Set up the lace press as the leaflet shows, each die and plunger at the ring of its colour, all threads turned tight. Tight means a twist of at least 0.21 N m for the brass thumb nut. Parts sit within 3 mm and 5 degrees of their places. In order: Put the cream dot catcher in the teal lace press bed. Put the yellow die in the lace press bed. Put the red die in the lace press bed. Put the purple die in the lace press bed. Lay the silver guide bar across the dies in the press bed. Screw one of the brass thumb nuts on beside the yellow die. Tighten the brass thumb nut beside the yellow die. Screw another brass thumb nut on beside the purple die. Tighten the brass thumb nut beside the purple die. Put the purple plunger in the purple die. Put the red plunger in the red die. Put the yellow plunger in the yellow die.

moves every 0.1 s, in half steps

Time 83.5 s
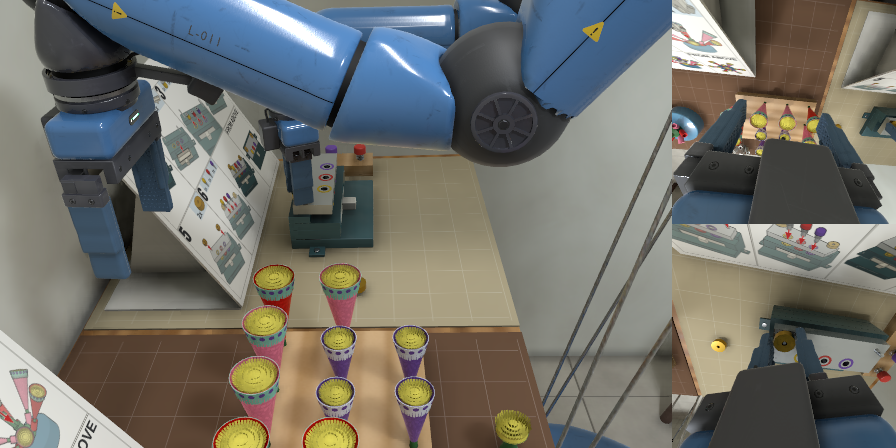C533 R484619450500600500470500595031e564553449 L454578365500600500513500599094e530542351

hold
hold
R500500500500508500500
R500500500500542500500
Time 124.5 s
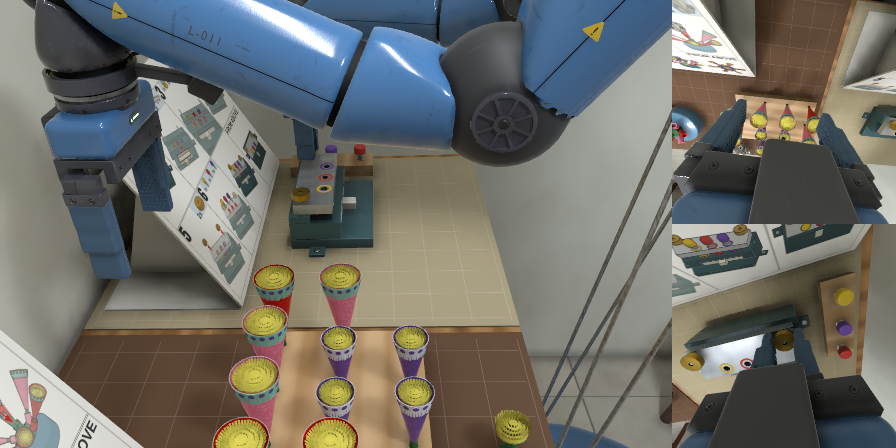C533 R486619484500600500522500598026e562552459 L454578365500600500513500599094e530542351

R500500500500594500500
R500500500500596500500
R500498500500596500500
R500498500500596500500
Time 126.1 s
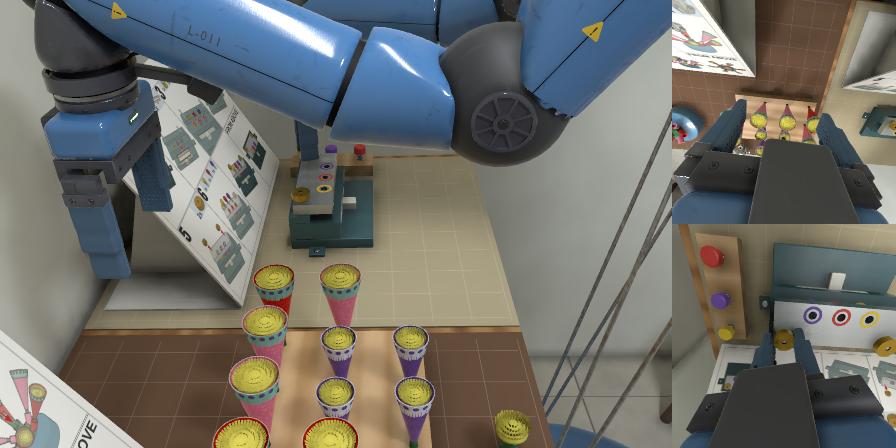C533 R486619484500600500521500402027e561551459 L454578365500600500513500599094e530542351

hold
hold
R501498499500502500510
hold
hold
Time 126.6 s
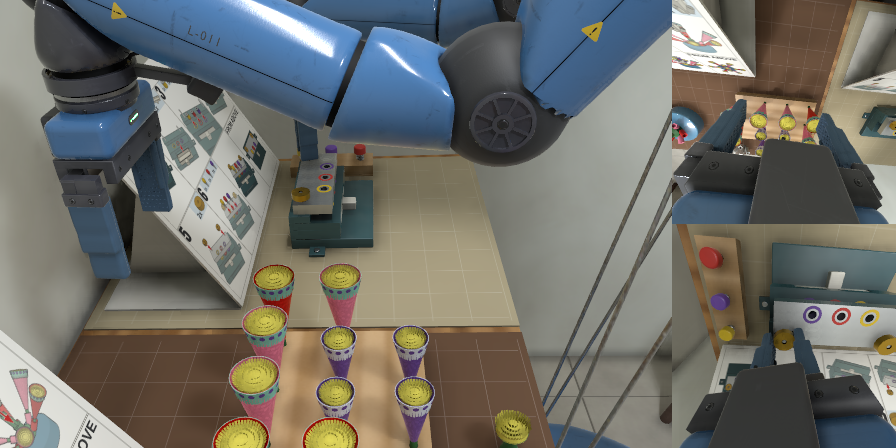C533 R486619484500600500520500402033e562551459 L454578365500600500513500599094e530542351

hold
hold
R501500501
R501496501500498500500
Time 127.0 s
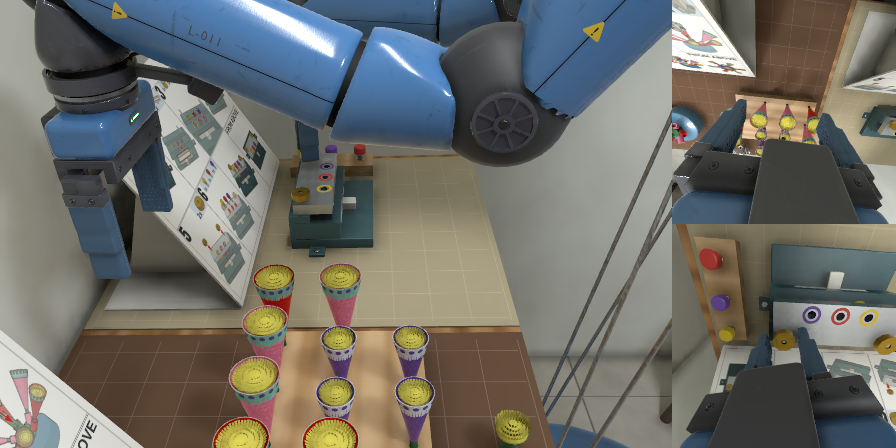C533 R486618484500600500519500402037e562551459 L454578365500600500513500599094e530542351

R501488501500492500500
R504480507500480500500
R507476516500468500500
R510478526500454500503
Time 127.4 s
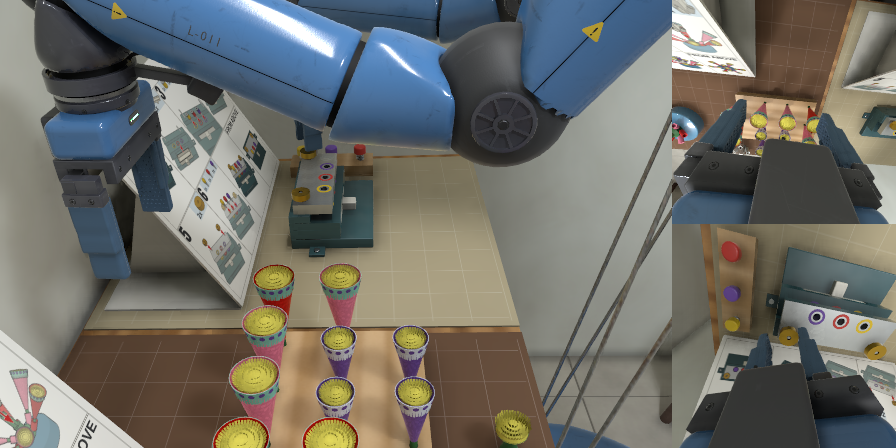C533 R487614486500600500538500407037e562552460 L454578365500600500513500599094e530542351

R516480537500440500500
R518490549500430500500
R522504556500420500500
R522518556500418500500
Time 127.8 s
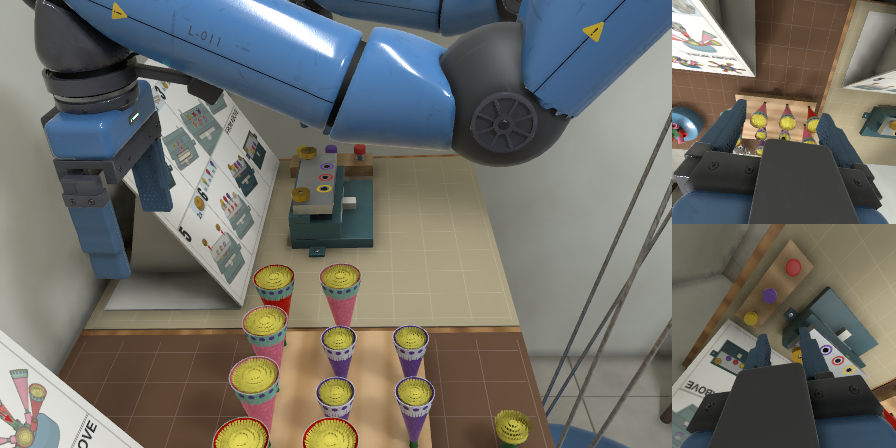C533 R491613497500600500581500442040e564552463 L454578365500600500513500599094e530542351

R519530550500422500500
R514534539500432500500
R510532529500446500500
R508528520501460499500
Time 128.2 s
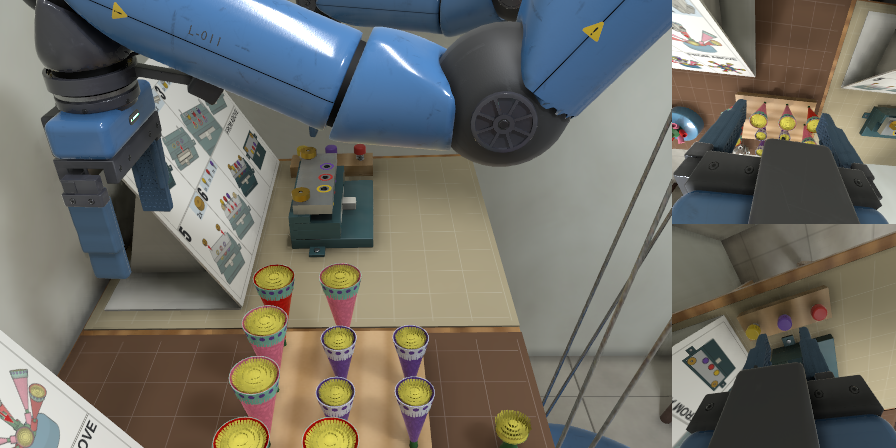C533 R494621506500600499599500485040e563551466 L454578365500600500513500599094e530542351

R505522509501474499500
R503512503501486501500
hold
hold
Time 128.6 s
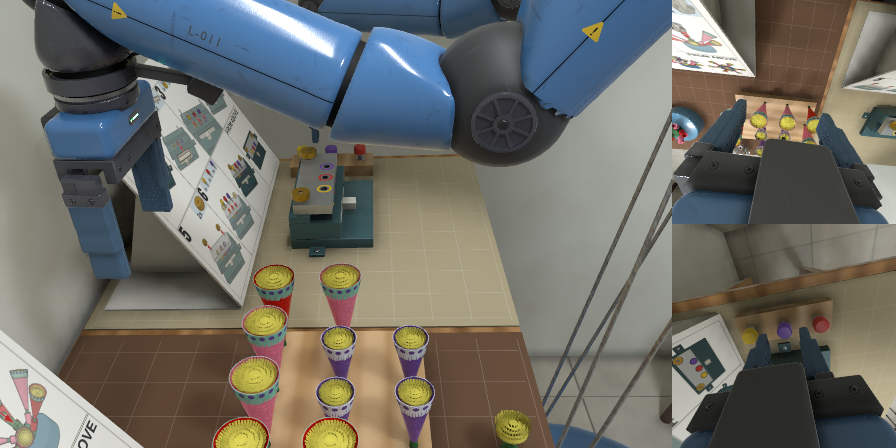C533 R495623506500600500600500495040e563551467 L454578365500600500513500599094e530542351

hold
R500500500
R501508501500500500496
R501518504
R500526503500500500492
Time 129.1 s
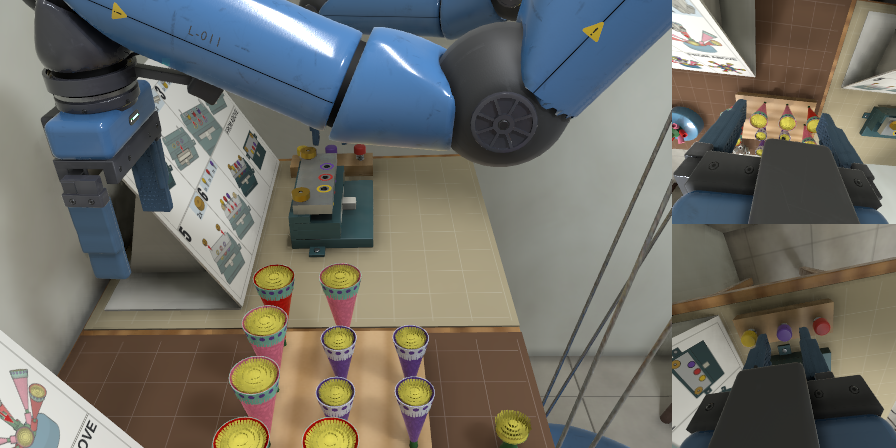C533 R495625507500600500600500495039e563551467 L454578365500600500513500599094e530542351

R501528501
R500520500
R500508500
hold
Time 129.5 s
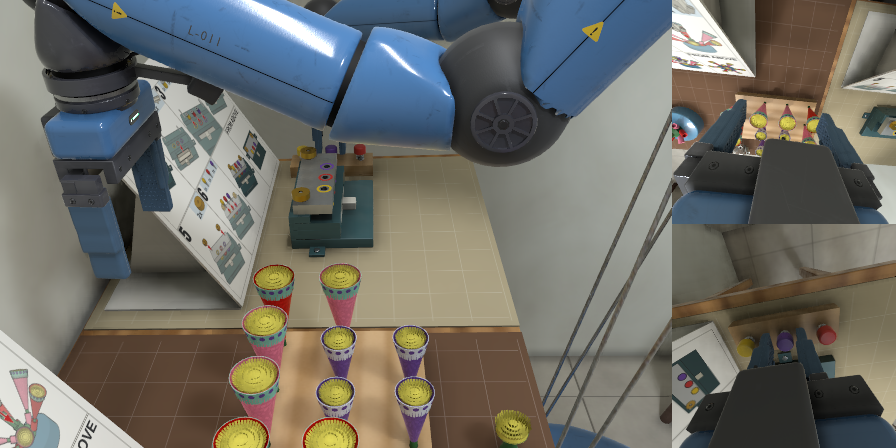C533 R495630507500600500600500495032e562550468 L454578365500600500513500599094e530542351

R501498499500500500468
hold
hold
hold
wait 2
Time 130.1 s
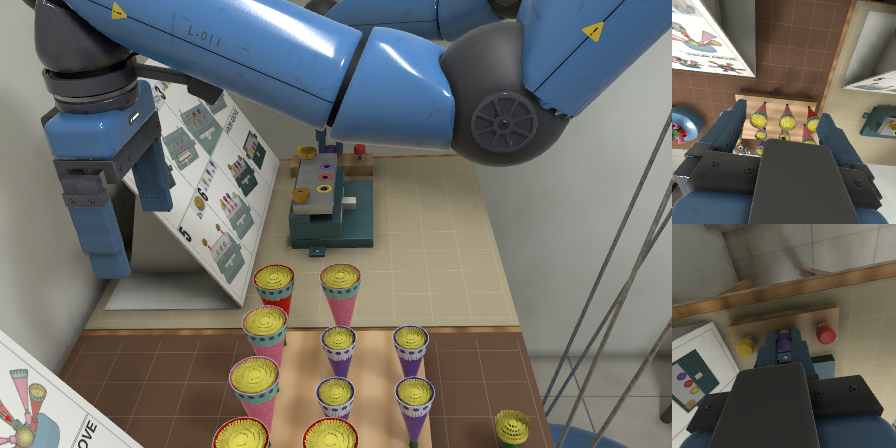C533 R495629507500600500600500495020e562550468 L454578365500600500513500599094e530542351

R500490500
R501478499
R502462493
R501448486
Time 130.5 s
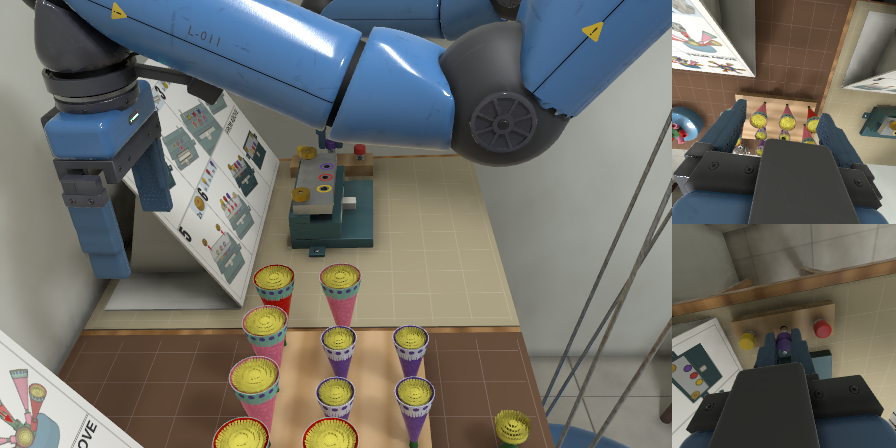C533 R495625506500600500600500495020e563551467 L454578365500600500513500599094e530542351

R498438472
R500432456
R499438441
R500450426
